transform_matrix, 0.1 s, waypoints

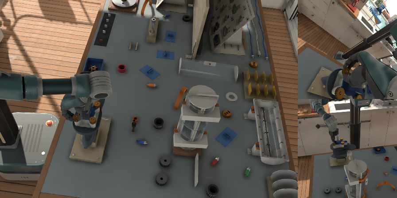R 433 -399 234, 6 4 -100, -97 22 -5, 16, tips 9 31 124, 24 61 125, 6 63 126, -10 40 60, -21 40 54. Camera 596 -1042 1163, 9 62 -78, 100 -3 9
matrix: -0.221 -0.973 0.061 0.433 -0.974 0.223 0.039 -0.399 -0.051 -0.051 -0.997 0.234; gripper: 0.016; thumb: 0.009 0.031 0.124; index: 0.024 0.061 0.125; middle: 0.006 0.063 0.126; ring: -0.010 0.040 0.060; little: -0.021 0.040 0.054

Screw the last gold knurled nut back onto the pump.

matrix: -0.442 -0.895 0.060 0.433 -0.894 0.445 0.046 -0.396 -0.068 -0.033 -0.997 0.234; gripper: 0.001; thumb: 0.020 0.055 0.116; index: 0.022 0.052 0.122; middle: 0.006 0.051 0.121; ring: -0.010 0.041 0.058; little: -0.021 0.040 0.053
